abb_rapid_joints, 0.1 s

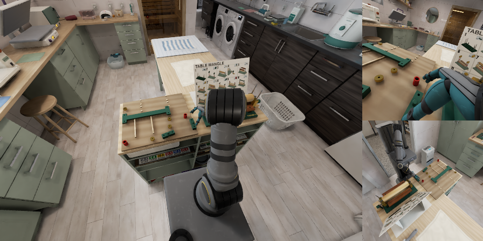R joints -3 25 -33 121 86 51 -83, 471 -48 90, -1 50 -87, 100 2 0, 81, tips 13 -11 103, 18 89 104, 3 89 105. Torso joints 579. Base. Head -13 52. Camera 13 142 684, 60 -14 -79, -23 -97 0
MoveAbsJ [-3.3,25.0,-32.9,120.9,86.3,51.1,-83.2], vmax, fine, tool0;
g_MoveTo 80.6;
Set_thumb [12.9,-10.8,103.1];
Set_index [17.6,89.1,104.2];
Set_middle [3.2,89.4,105.3];
Set_torso [579.1];
Set_base [0.0,0.0,0.0];
Set_head [-13.1,51.9];

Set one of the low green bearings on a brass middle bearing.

MoveAbsJ [-2.2,28.0,-31.3,121.2,90.2,51.2,-87.2], vmax, fine, tool0;
Set_thumb [12.9,-11.1,103.5];
Set_index [17.5,89.1,104.4];
Set_middle [3.3,89.8,105.2];
Set_base [0.0,0.1,0.0];
Set_head [-13.2,51.9];
